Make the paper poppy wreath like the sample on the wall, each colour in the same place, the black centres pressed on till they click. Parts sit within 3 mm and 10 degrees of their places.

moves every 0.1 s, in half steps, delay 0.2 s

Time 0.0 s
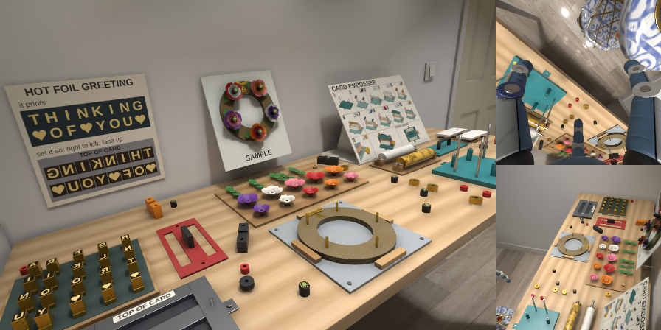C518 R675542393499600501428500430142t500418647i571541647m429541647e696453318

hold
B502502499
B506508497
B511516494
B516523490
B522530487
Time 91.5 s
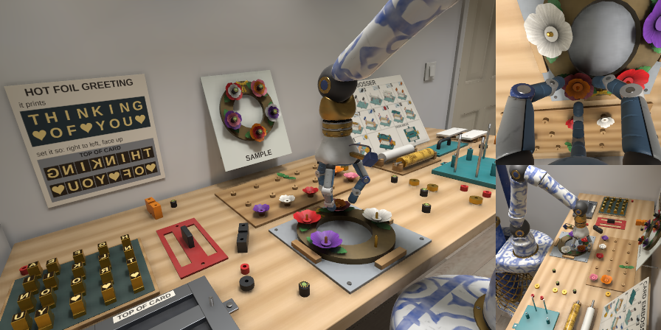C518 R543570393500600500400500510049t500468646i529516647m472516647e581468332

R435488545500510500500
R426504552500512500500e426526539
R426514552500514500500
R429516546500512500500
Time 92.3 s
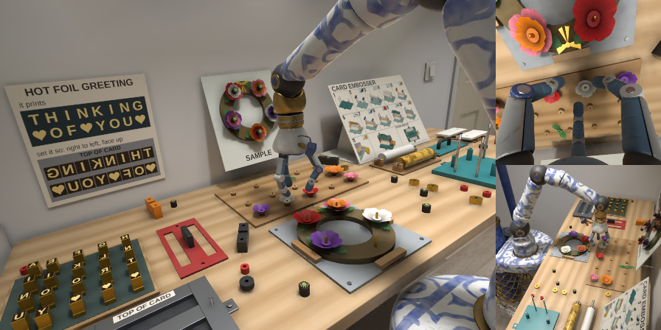C518 R519569409500600500403500524049t500468646i529516647m472516647e559477345

hold
R502500500500500502500
R500500500
hold
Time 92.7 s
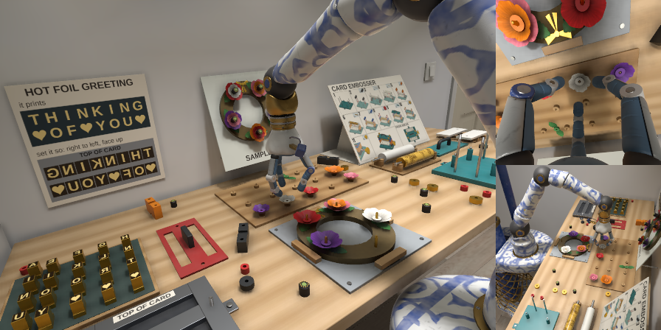C518 R517569410500600500403500525049t500468646i529516647m472516647e558478346

R500508500
R500524502
R498532502
R498532500
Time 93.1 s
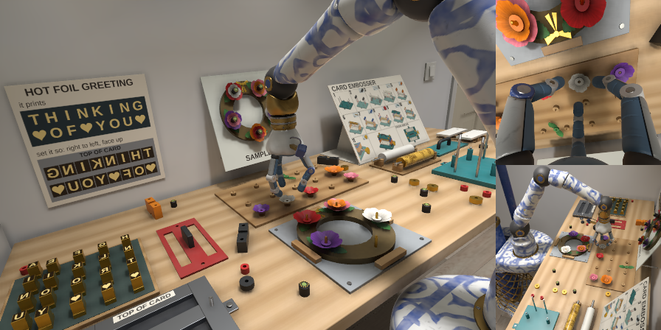C518 R517571410500600500403500525049t500468646i529516647m472516647e558479347

R498524500
hold
hold
hold
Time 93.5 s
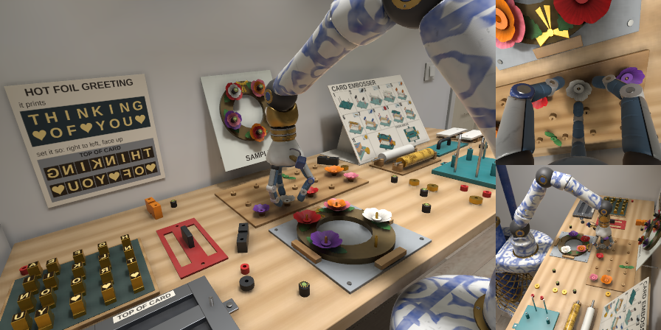C518 R517577410500600500403500525049t500468646i529516647m472516647e556480348

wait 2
Rt500504500i496498500m505497500
hold
Rt500504500i496498500
Rt500504500i496498500m505497500
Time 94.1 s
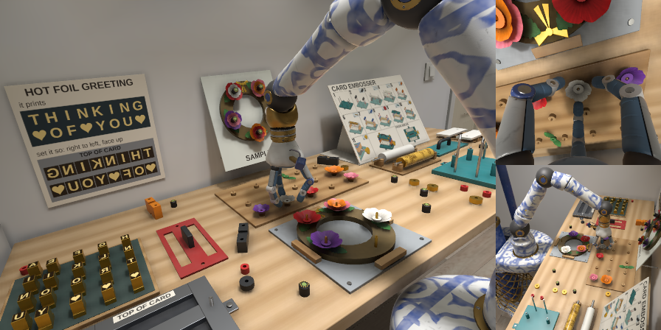C518 R517576410500600500403500525042t500471646i526515647m475514647e556480348

Rt500504500i496498500
Rt500501500i499499500m501499500
Ri498499499m502499499
hold
R500492500
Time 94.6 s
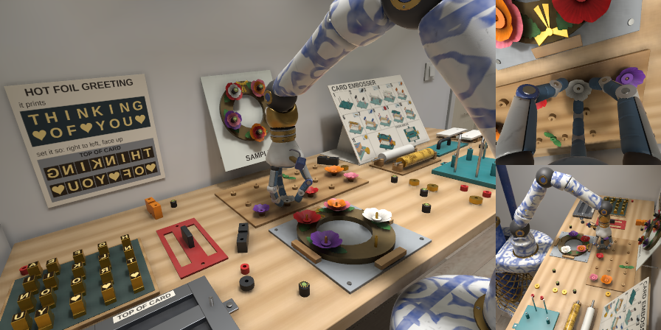C518 R517576410500600500403500525038t500473647i524514647m477513647e556480348

R500478500t500502499m502499499
R503464488500502500500
R509458467500506500500
R516460444500512500500t500501500
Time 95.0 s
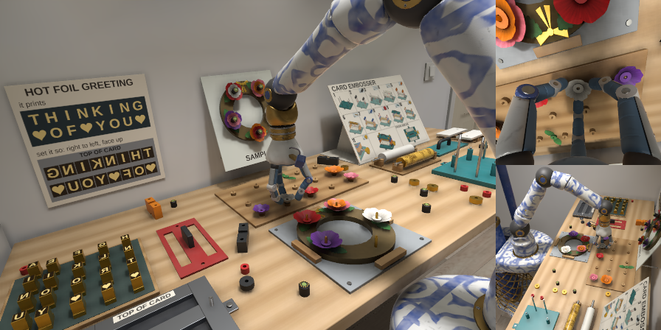C518 R517573410500600500403500525037t500473646i523514646m478513647e558479346

R520470427500516500500
R521480423500516500500
R519486428500514500500
R516490442498512498500
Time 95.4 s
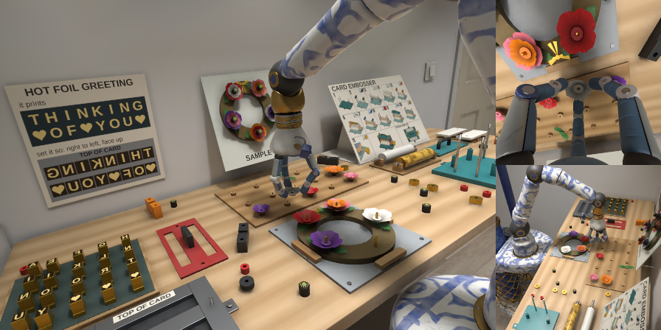C518 R521566395499600501406499535037t500473646i523514646m478513646e568472336

R513492460498508498500
R507496477498504500500
Ri499499499
hold
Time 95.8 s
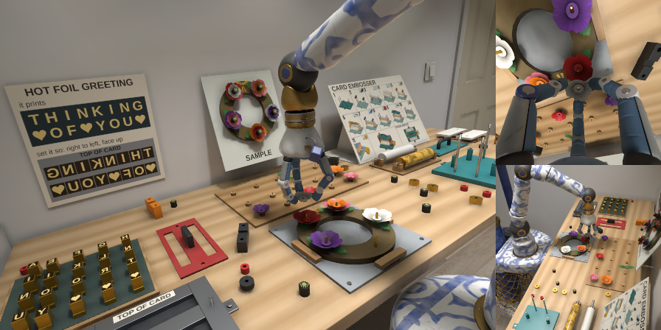C518 R524564386500600500409500541037t500473646i523513646m478513646e575469331

hold
hold
hold
Ri499499500
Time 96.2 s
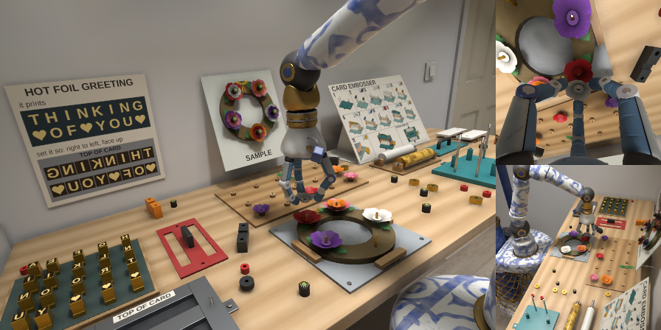C518 R524564386500600500409500541037t500473646i523513646m478513646e575469331

Rm501499499
hold
hold
R500508492
R501518484500498500500
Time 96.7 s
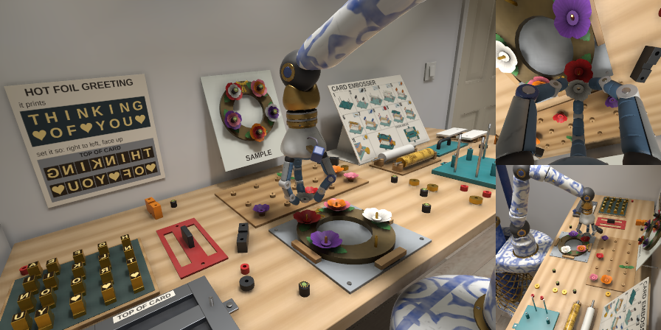C518 R524564386500600500409500541037t500473646i524513646m478512646e575469331

R502522480
R502520482500498500500
R502514492m500499500
R500510502
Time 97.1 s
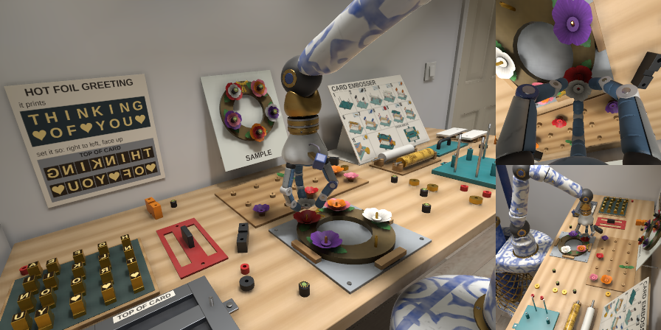C518 R524568382500600500408500540037t500473646i524513646m478512646e575469330

R499510506t500502499i498499500m501499500
R499510504
R502510502m502499500
R500510500
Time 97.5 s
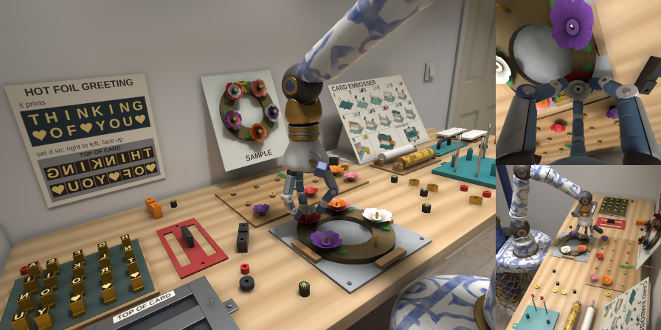C518 R524570383500600500408500540036t500473646i523513646m478512646e574469331

R500506500
hold
hold
Rt500501500i499499500m501500500
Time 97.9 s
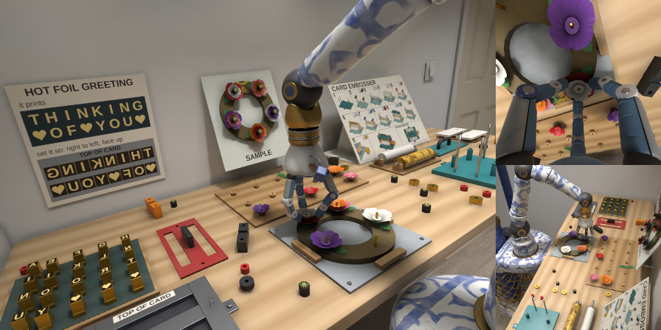C518 R524572383500600500408500540036t500474646i523513647m478512647e573469332

Rt500501500i499500500m499500500
Rt500499500i501501500
Rt500498500i502501500m498501500
Rt500497500i503501500m498501500
Rt500497500i503502500m497502500
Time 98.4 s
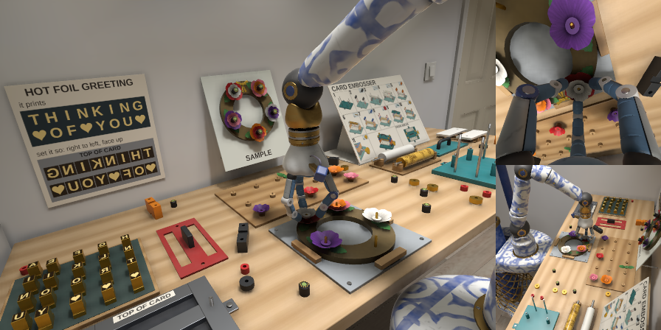C518 R524572383500600500408500540038t500473646i524514647m477512647e573469331

Rt500497500i505503500m495503500
Ri505503500m495503500
Rt500498500i503501500
Ri501500500
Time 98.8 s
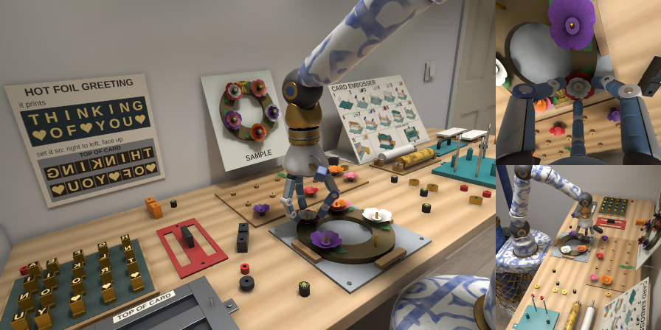C518 R524572383500600500408500540048t500469646i529517647m472515647e573469331

R500492500i499500500
R500476500t500499500m500501500
R485468511500496500500
R461472529500490500500
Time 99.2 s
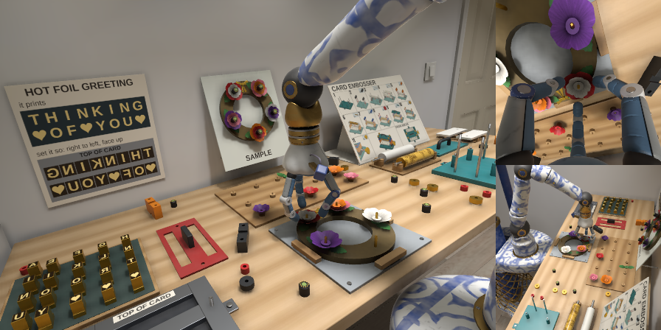C518 R524570383500600500408500540049t500468646i529517647m471516646e574469331

R441486545500484500500
R431502555500482500500
R431512555500482500500e425536535
R437516548500484500500
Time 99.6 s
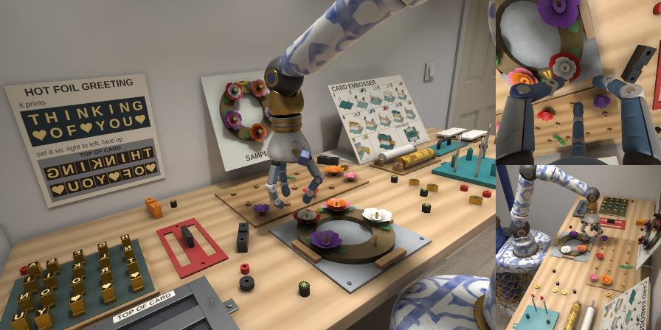C518 R513566391500600500405500530050t500467646i529517647m471516646e564473336

R449512536502486500500
R466508527502490502500
R480504516
hold
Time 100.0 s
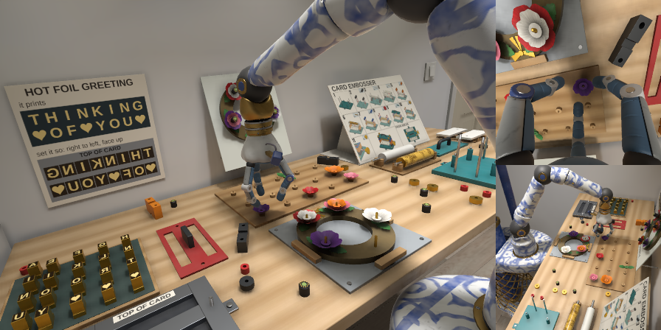C518 R502569399501600500402501520050t500467646i529517647m471516646e553480342

R498500502
hold
hold
R500516500
R498530500500498500500
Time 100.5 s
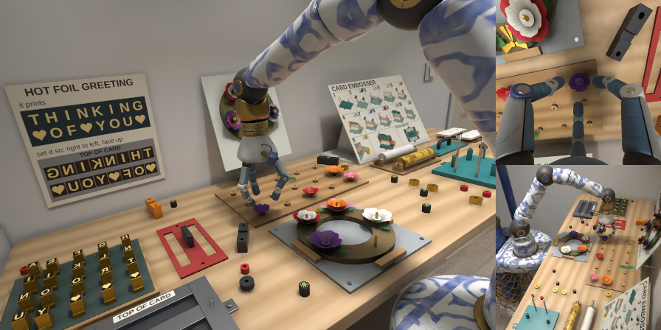C518 R500569400500600500402500520050t500467646i529517647m471516646e552480343

R498534500
R500528500
R500516500
hold
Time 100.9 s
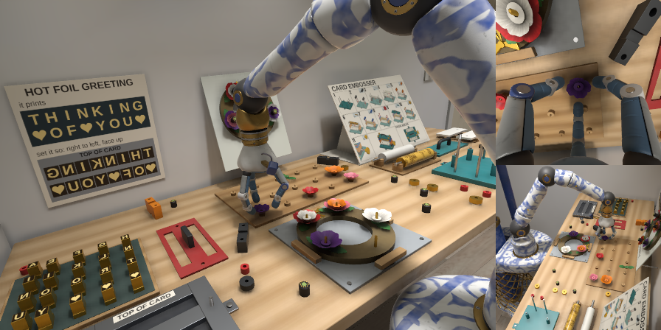C518 R500576400500600500402500519050t500467646i529517647m471516646e550482344

hold
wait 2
Rt500504500i496497500m504498500
hold
Rt500504500i496497500m504498500
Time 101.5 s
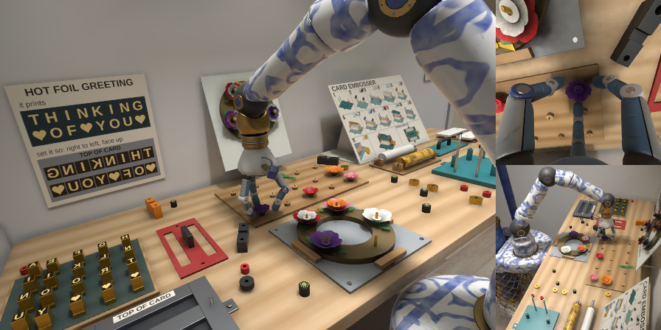C518 R500576400500600500402500519048t500468646i528516647m472516646e550482344

Rt500504500i496498500m504498500
Rt500504500i496498500m504498500
Rt500504500m504498500
Rt500501500i497499499m502498499
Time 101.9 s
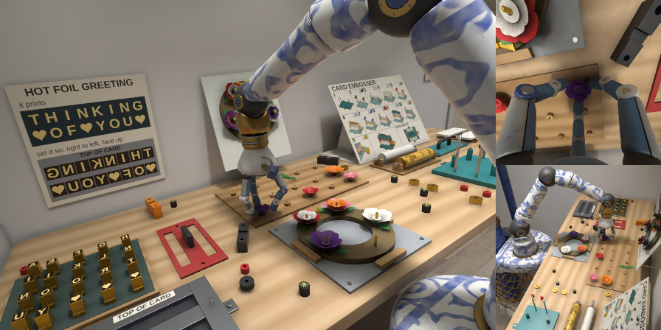C518 R500576400500600500402500519037t500474646i523513647m477514647e550482344

hold
R500490500
R500470500i498499499m502499499
R520458494500496500500t500501499m502500499
R555460481500488500500i499499499
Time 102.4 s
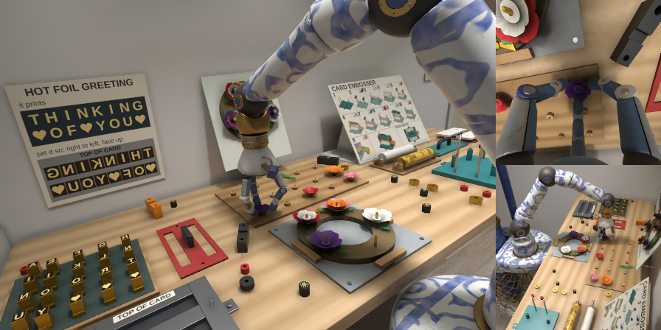C518 R500575400500600500402500519037t500473647i522513647m477513646e551481344

R586470469500482500500
R600482462500480500500
R604490463498478498500
R606492461498478498500
